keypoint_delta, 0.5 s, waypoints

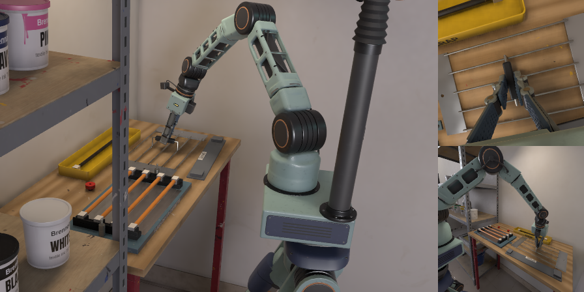R -131 762 1819, -31 95 9, 29 0 96, 15. Base. Camera 795, 3 39 92, 100 -7 0

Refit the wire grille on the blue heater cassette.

R497417470503499515495499486
